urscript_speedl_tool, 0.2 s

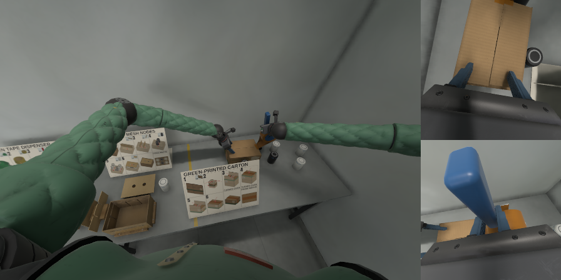R 349 597 667, 3 57 82, 97 -20 10, 22. L 151 773 635, 55 83 6, 11 0 -99, 76. Base. Camera 1673, 0 74 68, 100 0 0

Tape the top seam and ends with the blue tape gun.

speedl(in_tool([0.021, -0.143, -0.012, -0.47, 0.00, -0.60]), a=5) # right
rq_move(255) # right
speedl(in_tool([0.002, 0.001, 0.001, 0.00, 0.00, 0.00]), a=5) # left
rq_move(75) # left
set_base([0.000, 0.000, 0.00])
